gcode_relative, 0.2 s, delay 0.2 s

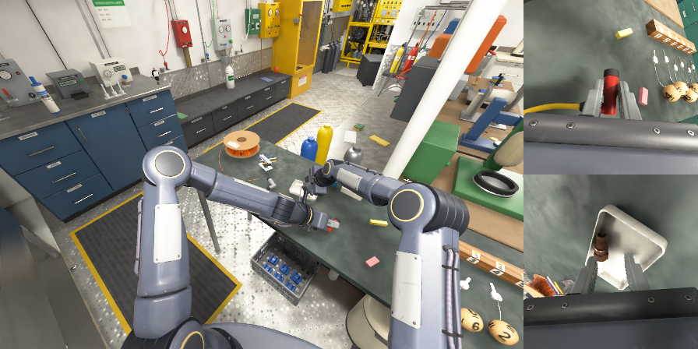R 697 -10 32, 40 36 -84, -85 -18 -49, 36. L 499 -107 76, 35 -75 -56, -53 -65 54, 20. Base. Camera 55 21 653, 72 19 -67, 25 -97 0

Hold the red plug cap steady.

T1 G91 G1 X-1.3 Y-2.1 Z13.1
T2 G91 G1 X0.0 Y0.0 Z0.0 A0.0 B0.0 C0.0 S0.0
